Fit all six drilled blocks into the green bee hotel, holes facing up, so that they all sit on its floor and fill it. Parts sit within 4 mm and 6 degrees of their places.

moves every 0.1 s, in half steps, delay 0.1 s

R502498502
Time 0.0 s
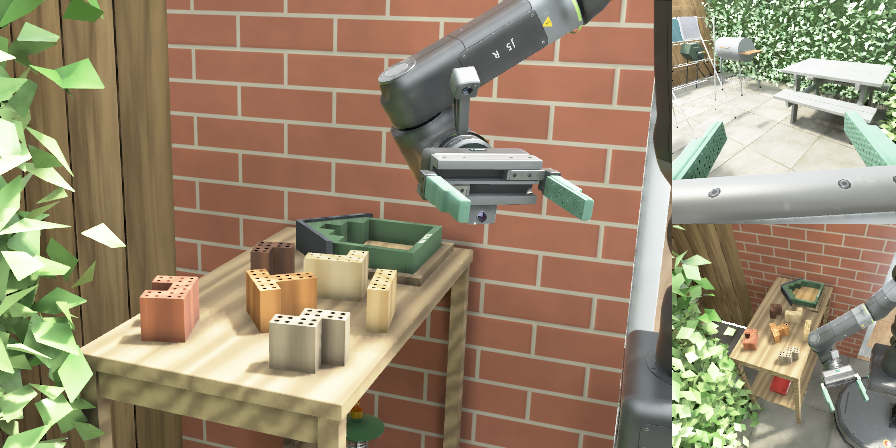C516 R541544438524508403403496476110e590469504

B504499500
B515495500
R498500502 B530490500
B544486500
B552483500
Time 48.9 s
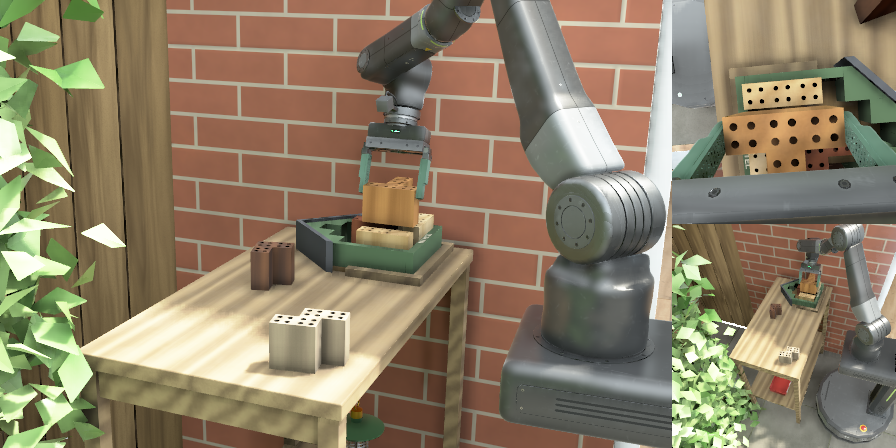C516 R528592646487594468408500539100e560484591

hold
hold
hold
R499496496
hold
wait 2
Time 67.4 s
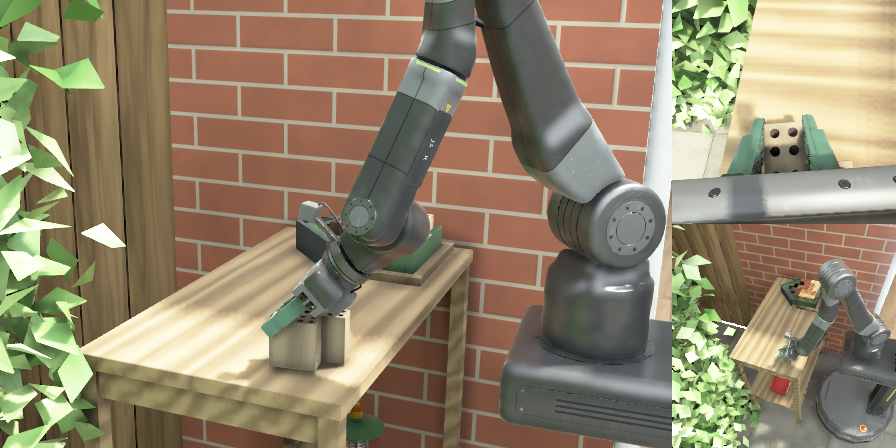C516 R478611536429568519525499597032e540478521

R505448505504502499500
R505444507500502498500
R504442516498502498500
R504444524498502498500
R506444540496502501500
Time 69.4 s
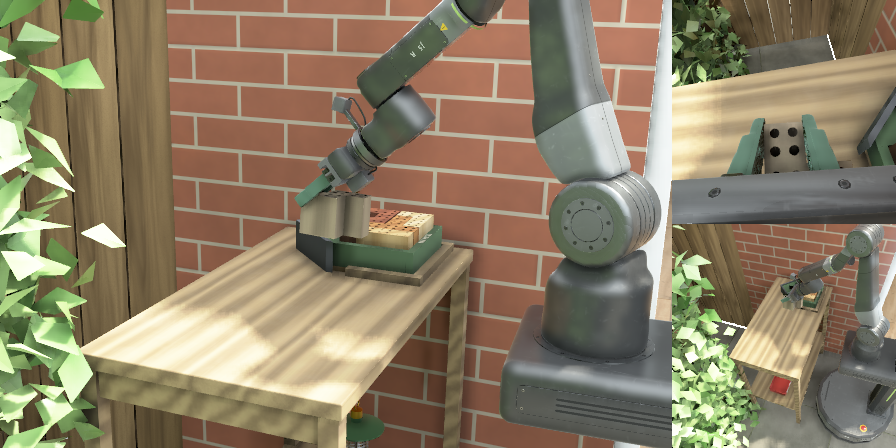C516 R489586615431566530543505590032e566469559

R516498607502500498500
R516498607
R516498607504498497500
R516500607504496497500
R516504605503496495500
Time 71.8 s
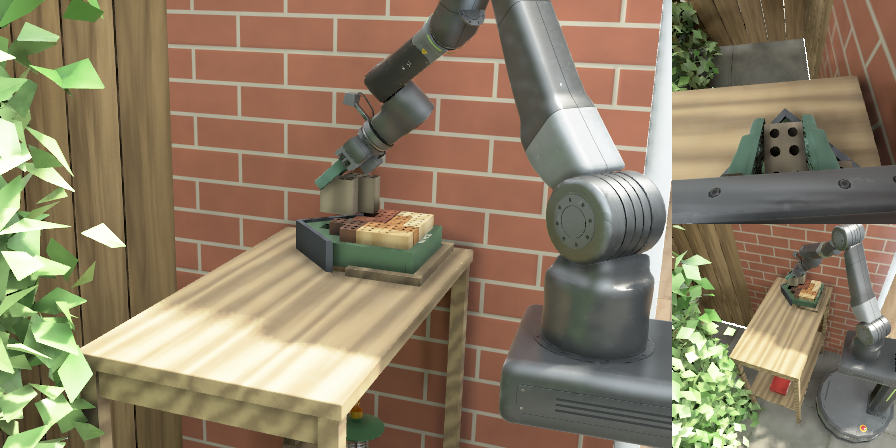C516 R496592669432568528539500592032e560484591

R502498498
hold
hold
hold
R502498498
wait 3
R499498496
hold
hold
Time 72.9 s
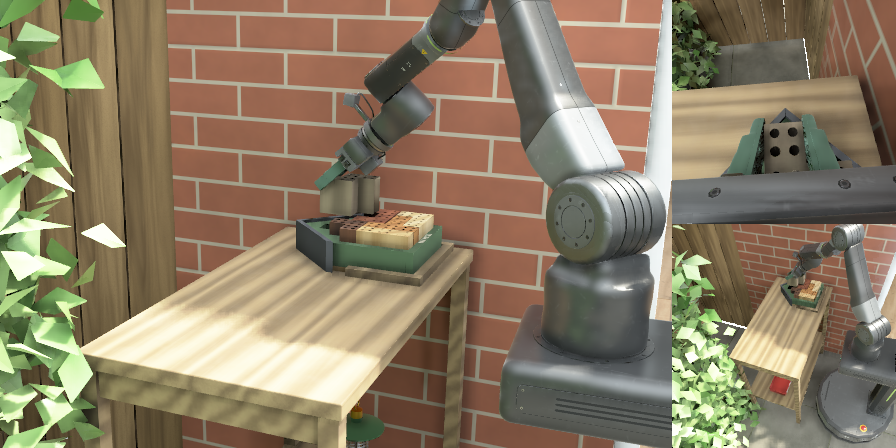C516 R496592669432568528539500592032e560484591

R502498498
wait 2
R502504498
R504510497
R504516497
R502520498
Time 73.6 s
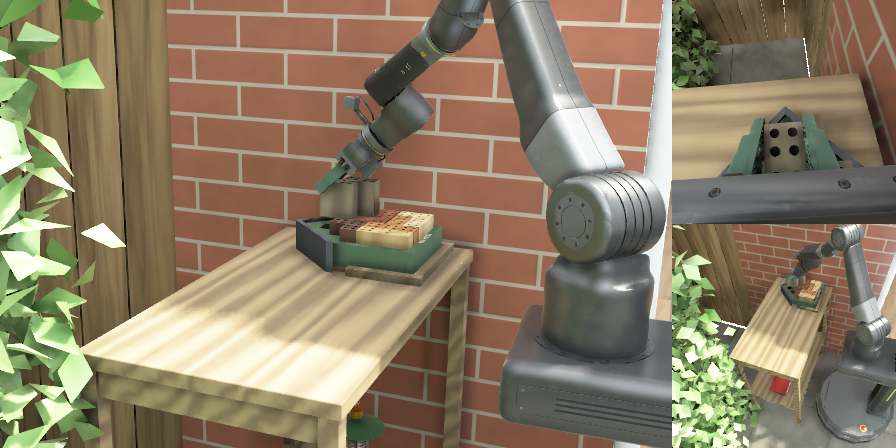C516 R496594669432568528539500592032e560485592

R502526498
R502530498
R502532498
R502536498
R502538498
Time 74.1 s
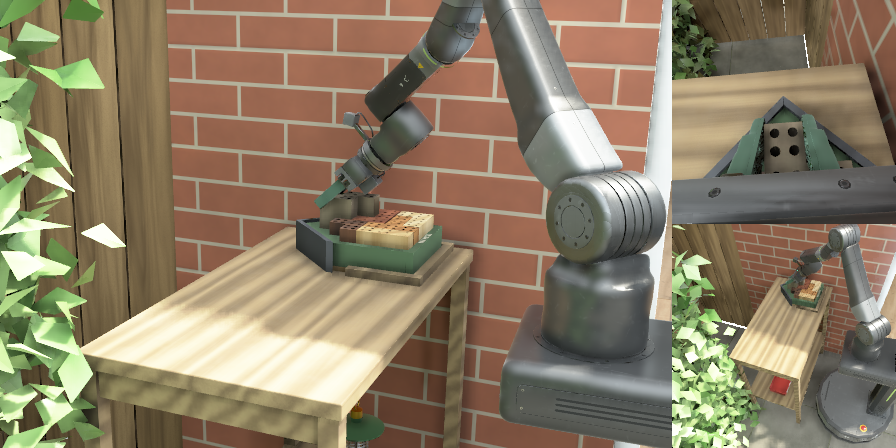C516 R496602669432568528539500592032e558488596

R502536498
R501530496
R501520496
R504510497
hold
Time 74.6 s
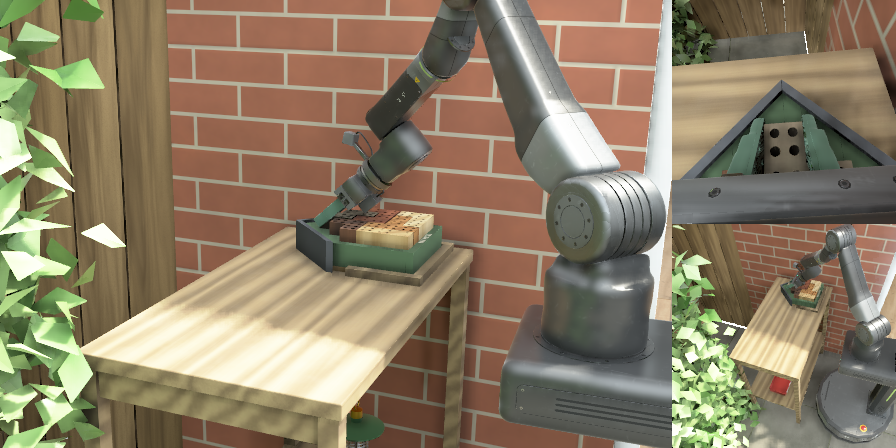C516 R496611669432568528539500592032e556493601

R502498498
hold
R500498498500500500510
R500498498500500500508
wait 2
R502494498
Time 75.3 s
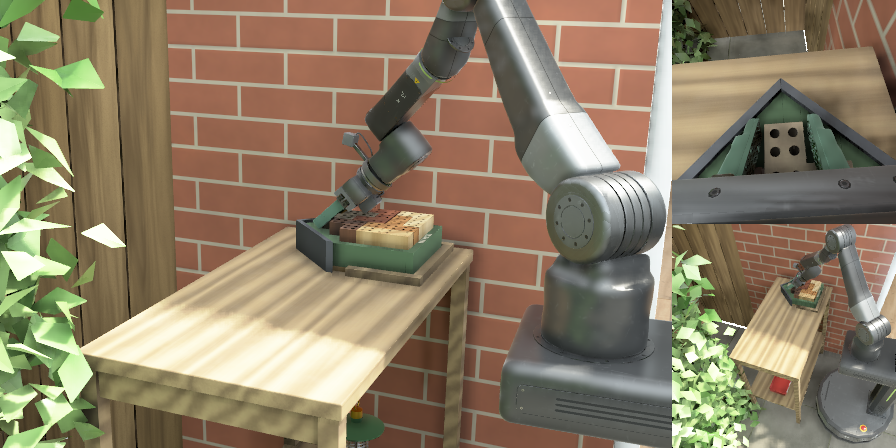C516 R496611669433568528539500592042e556494601

R502476498
R503454495
R507432493
R515418492
R536416485
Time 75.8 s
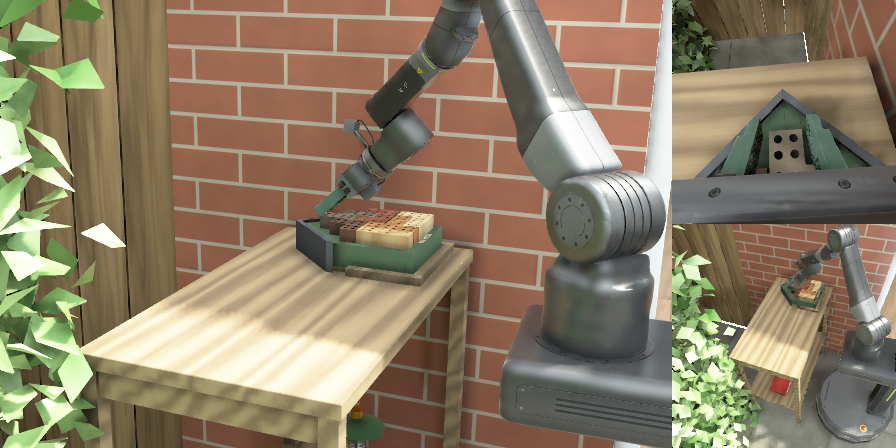C516 R497602669433568528539500592040e558489596

R555420476
R564428470
R562436471
R551452478
R534468485
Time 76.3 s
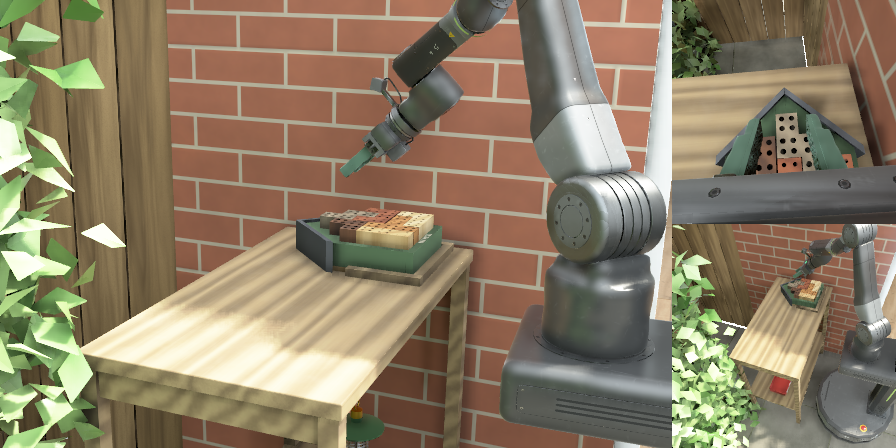C516 R510582663433568528539500592040e570476582

R515484492
hold
hold
hold
R502498498
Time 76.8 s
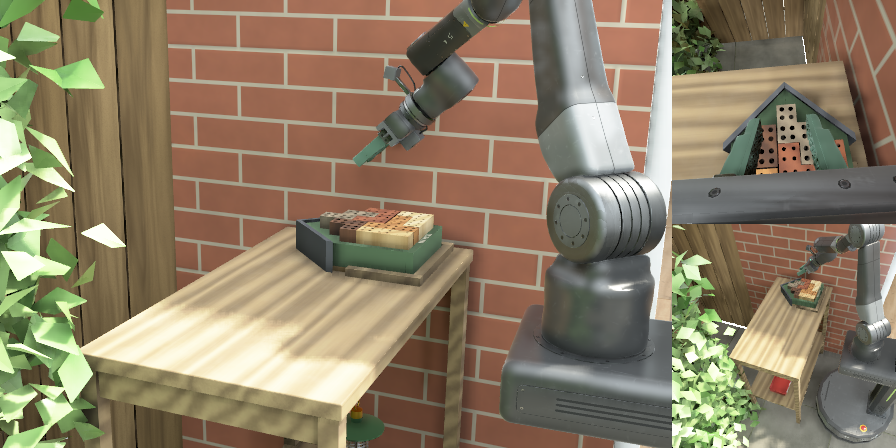C516 R514578661433568528539500592040e573474578

hold
hold
hold
hold
hold
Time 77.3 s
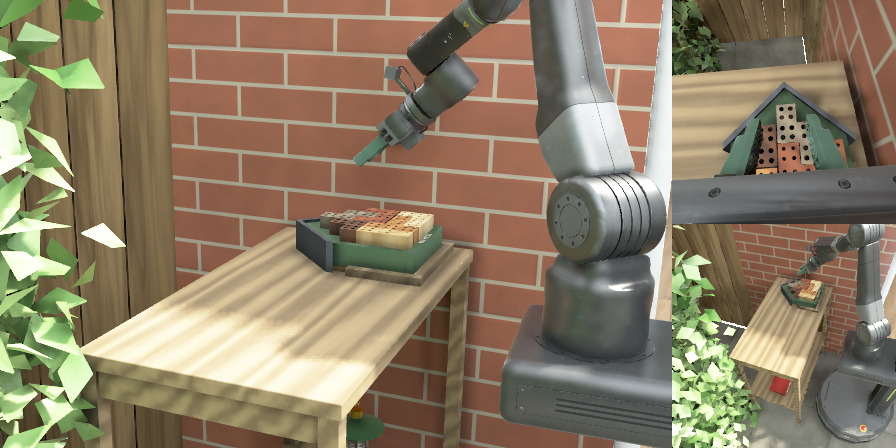C516 R515578661433568528539500592040e573474578

hold
hold
hold
hold
hold
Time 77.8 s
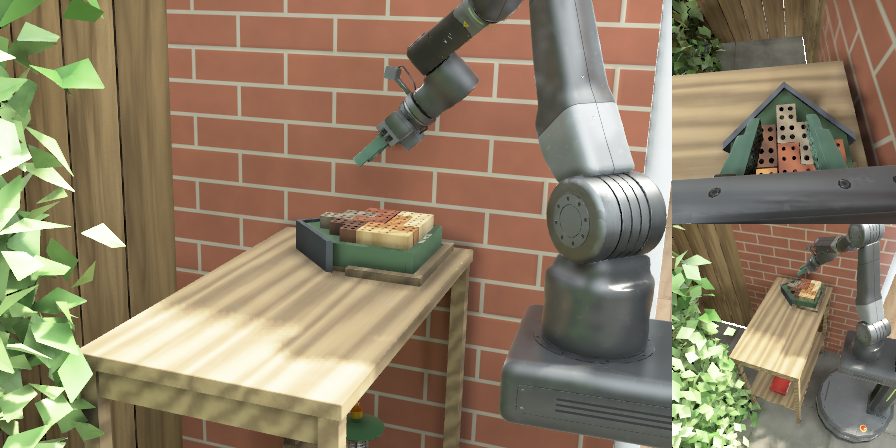C516 R515578661433568528539500592040e573474578

done
